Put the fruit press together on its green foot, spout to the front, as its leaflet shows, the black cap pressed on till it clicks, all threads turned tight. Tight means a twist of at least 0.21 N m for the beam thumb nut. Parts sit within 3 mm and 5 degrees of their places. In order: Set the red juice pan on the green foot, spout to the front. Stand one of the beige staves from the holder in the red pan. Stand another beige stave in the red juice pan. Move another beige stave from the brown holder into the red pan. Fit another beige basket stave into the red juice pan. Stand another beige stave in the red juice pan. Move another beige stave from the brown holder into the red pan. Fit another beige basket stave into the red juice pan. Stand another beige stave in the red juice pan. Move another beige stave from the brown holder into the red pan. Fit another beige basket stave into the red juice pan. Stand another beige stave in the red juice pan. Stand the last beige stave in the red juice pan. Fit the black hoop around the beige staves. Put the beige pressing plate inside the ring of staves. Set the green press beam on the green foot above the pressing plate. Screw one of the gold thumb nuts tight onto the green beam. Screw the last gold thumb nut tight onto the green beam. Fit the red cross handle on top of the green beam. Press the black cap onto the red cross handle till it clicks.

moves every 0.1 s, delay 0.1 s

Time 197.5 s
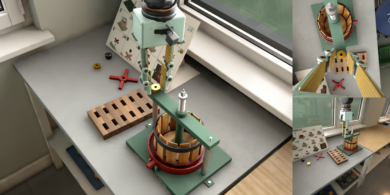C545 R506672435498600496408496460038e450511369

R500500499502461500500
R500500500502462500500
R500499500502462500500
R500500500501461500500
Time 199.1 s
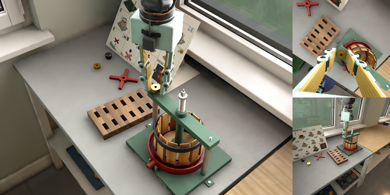C545 R506672435500600500595500468038e449509367

R500501500500460500500
R500500500500460500500
R500499500500460500500
R500500500500460500500
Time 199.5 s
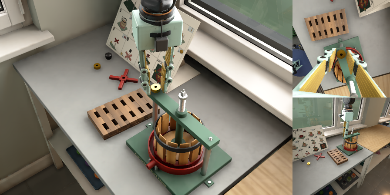C545 R506672435500600500598500521038e449509367

R500500500500460500500
R500500500500460500500
R500500500500460500500
R500500500500460500500
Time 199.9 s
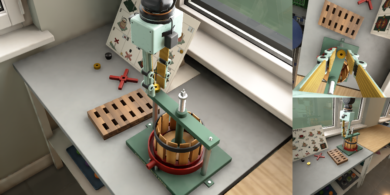C545 R506672435500600500563500578038e449509367

R500500500500460500500
R500500500500460500500
R500500500500460500500
R500500500501459500500
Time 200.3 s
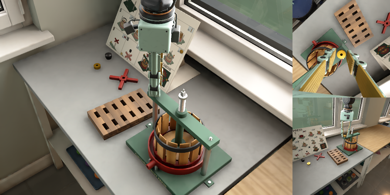C545 R506672435500600500507500600038e449509367

R500500500501459500500
R500499500500464500480
R500500500500491500500
R500501500500522500500
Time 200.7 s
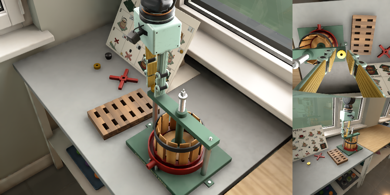C545 R506671435500600500450500587038e449509367

R500500500500538500500
R500500500500541500500
R500500500500541500500
R500500500500541500500
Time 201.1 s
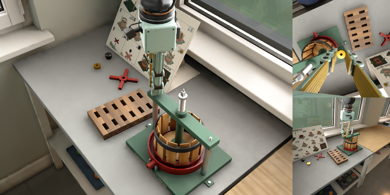C545 R506672435500600500484500599027e449509367

R500500500500540500500
R500500500500540500500
R500500500500540500500
R500500500500540500500
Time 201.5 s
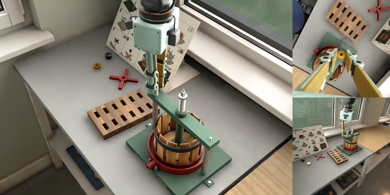C545 R506672435500600500551500586027e449509367

R500500500500540501500
R500500500500541500500
R500500500500541500500
R500500500500540500500
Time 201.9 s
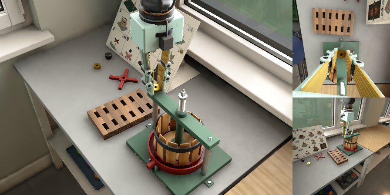C545 R506672435500600500591500541027e449509367

R500500500500540500500
R500500500500540500500
R500500500500540500500
R500500500500540500500
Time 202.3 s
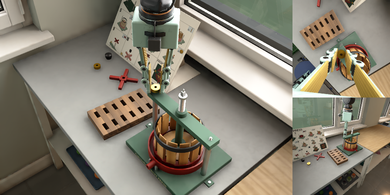C545 R506672435500600500598500482027e449509367

R500500500500541500500
R500500500500541500500
R500500500500540500500
R500500500500540500500
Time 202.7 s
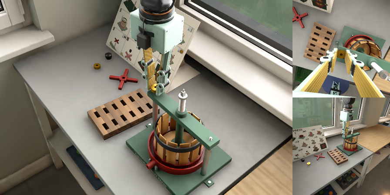C545 R506672435500600500570500429027e449509367

R500500500500540500500
R500500500500540500500
R500500500500540500500
R500500500500541500500
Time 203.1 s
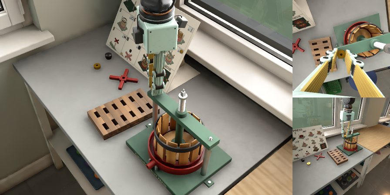C545 R506672435500600500517500401027e449509367

R500500500500541500500
R500500500500540500500
R500500500500540500500
R500500500500540500500
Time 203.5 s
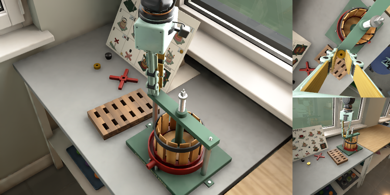C545 R506672435500600500464500407027e449509367

R500500500500540500500
R500500499500540500500
R500500499500541500500
R500500499500541500500
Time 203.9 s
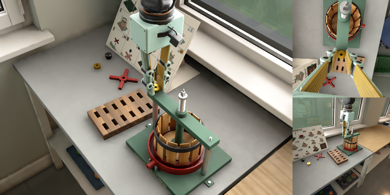C545 R506672435500600500413500450027e449509367

R500500500500540500500
R500500500500540500500
R500500500500522500511
R500500499500490500500
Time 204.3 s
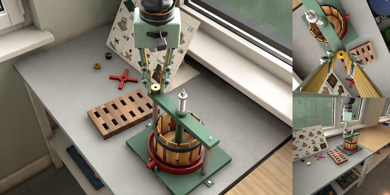C545 R506672435500600500400500501027e449509367

R500500499500467500500
R500500500500459500500
R500500500500459500500
R500500500500459500500
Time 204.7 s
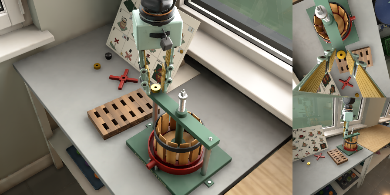C545 R506672435500600500403500475038e449509367

R500500500500459500500
R500500500500460500500
R500500500500460500500
R500500500500460500500
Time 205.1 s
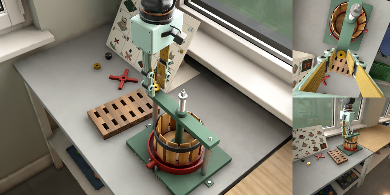C545 R506672435500600500435500424038e449509367

R500500500500460500500
R500500500500460500500
R500500500500459500500
R500500500500459500500
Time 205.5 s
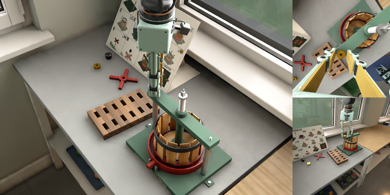C545 R506672435500600500483500402038e449509367

R500500500500460500500
R500500500500460500500
R500500500500460500500
R500500500500460500500
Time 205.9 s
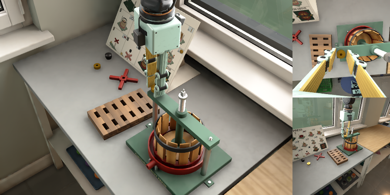C545 R506672435500600500543500409038e449509367

R500500500500460500500
R500500500500460500500
R500500500500460500500
R500500500500460500500
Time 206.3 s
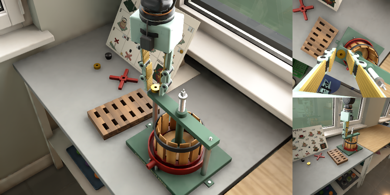C545 R506672435500600500587500450038e449509367

R500500500500460500500
R500500500500460500500
R500500500500460500500
R500500500500460500500
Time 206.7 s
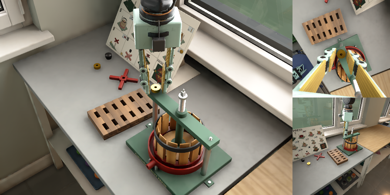C545 R506672435500600500599500516038e449509367

R500500500500459500500
R500500500500459500500
R500500500500460500500
R500500500500460500500
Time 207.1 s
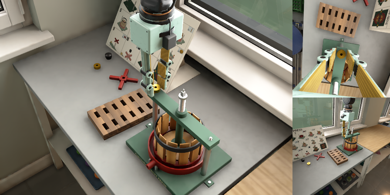C545 R506672435500600500571500570038e449509367

R500500500500460500500
R500500500500460500500
R500500500500460500500
R500500500500460500500
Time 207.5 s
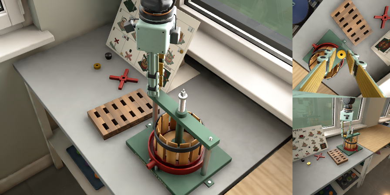C545 R506672435500600500519500598038e449509367

R500500500500460500500
R500500500500460500500
R500500500500464500500
R500500500500478500500
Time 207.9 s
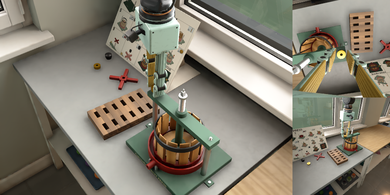C545 R506672435500600500459500591038e449509367

hold
hold
R500500500500503500480
R500500500500517500500
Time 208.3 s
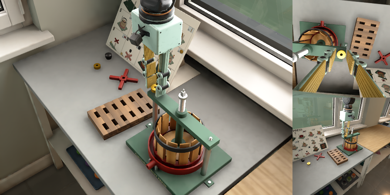C545 R506672435500600500442500582038e449509367

R500500500500533500500
R500500500500540500500
R500500500500541500500
R500500500500540500500
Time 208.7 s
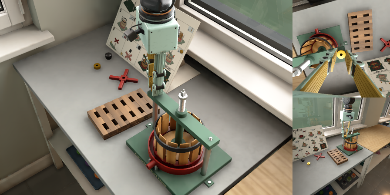C545 R506672435500600500471500596029e449509367

R500500500500540500500
R500500500500541500500
R500500500500541500500
R500500500500540500500
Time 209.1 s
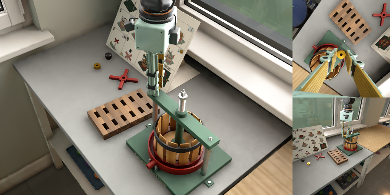C545 R506672435500600500539500592029e449509367

R500500499500540500500
R500500499500540500500
R500500500500541500500
R500500500500541500500
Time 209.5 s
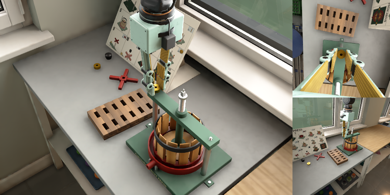C545 R506672435500600500580500560029e449509367

R500500500500540500500
R500500499500540500500
R500500499500540500500
R500500499500540500500
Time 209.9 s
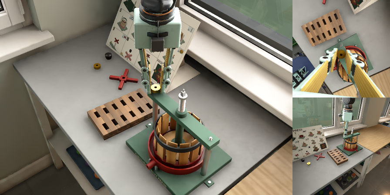C545 R506672435500600500600500495029e449509367

R500500500500540500500
R500500500500541500500
R500500500500541500500
R500500500500540500500
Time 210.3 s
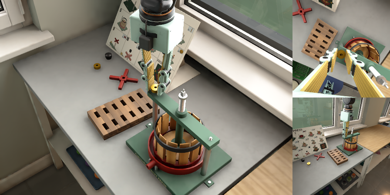C545 R506672435500600500579500439029e449509367

R500500500500540500500
R500500500500540500500
R500500500500541500500
R500500500500541500500
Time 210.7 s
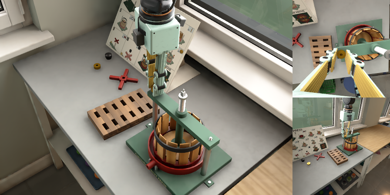C545 R506672435500600500530500405029e449509367

R500500500500540501500
R500500500500540501500
R500500500500540500500
R500500500499540499500
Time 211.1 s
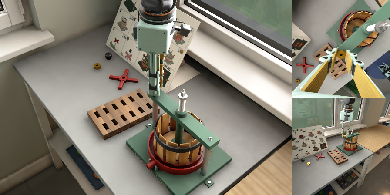C545 R506672435500600500477500403029e449509367

R500500500500541500500
R500500500501541501500
R500500500501540501500
R500500500499540500500
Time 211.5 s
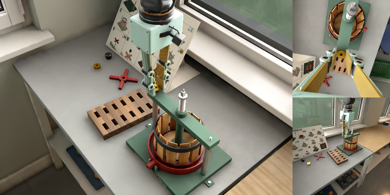C545 R506672435500600500420500440029e449509367

R500500500499540500500
R500500500500541500500
R500500500501541500500
R500500500500540500500
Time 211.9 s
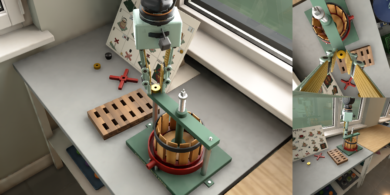C545 R506672435500600500400500496029e449510367

R500500500500527500510
R500500500500497500500
R500500500500470500500
R500500500500460500500
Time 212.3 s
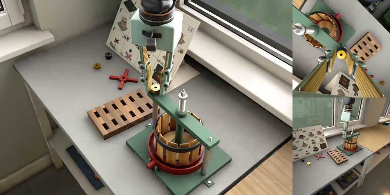C545 R506672435500600500404500529039e449509367

R500500500500459500500
R500500500500459500500
R500500500500459500500
R500500500500460500500
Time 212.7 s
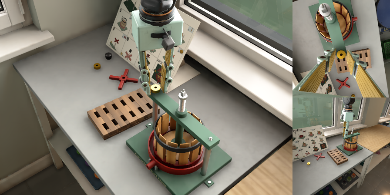C545 R506672435500600500403500476039e449509367

R500500500500460500500
R500500500500460500500
R500500500500459500500
R500500500500460500500
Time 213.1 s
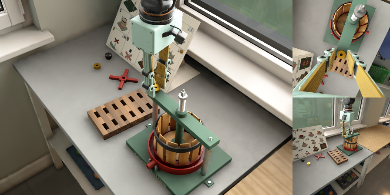C545 R506672435500600500440500420039e449509367

R500500500500460500500
R500500500500460500500
R500500500500460500500
R500500500500460500500
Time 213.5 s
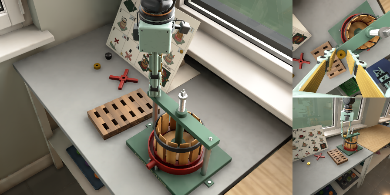C545 R506672435500600500497500400039e449509367

R500500500500459500500
R500500500500459500500
R500500500500460500500
R500500499500460500500
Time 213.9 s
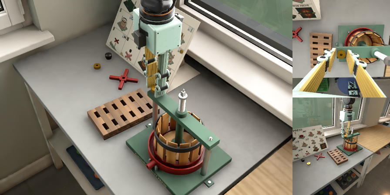C545 R506672435500600500555500417039e449509367

R500500500500460500500
R500500500500460500500
R500500500500460500500
R500500500500460500500
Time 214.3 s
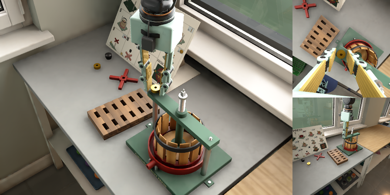C545 R506672435500600500593500463039e449509367

R500500500500460500500
R500500500500459500500
R500500500500459500500
R500500500500460500500
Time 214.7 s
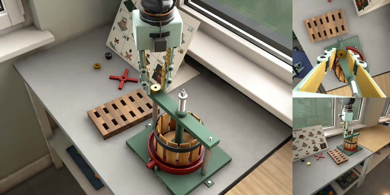C545 R506672435500600500599500516039e449509367

R500500500500460500500
R500500500500460500500
R500500500500460500500
R500500500500460500500
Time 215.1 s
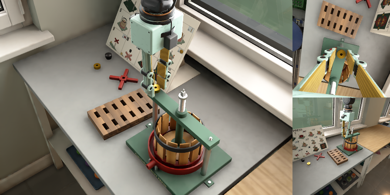C545 R506672435500600500572500570039e449510367

R500500500500460500500
R500500500500459500500
R500500500501459500500
R500500500501460500500
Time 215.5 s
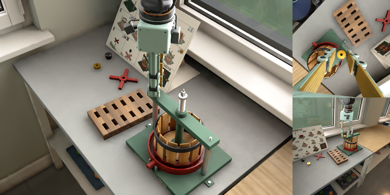C545 R506672435500600500511500599039e449510367

R500500500500460500500
R500500500500460500479
R500500500500481500500
R500500500500514500500
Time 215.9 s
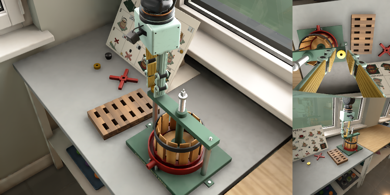C545 R506672435500600500459500591039e449509367

R500500500500535500500
R500500500500541500500
R500500500500541500500
R500500500500541500500
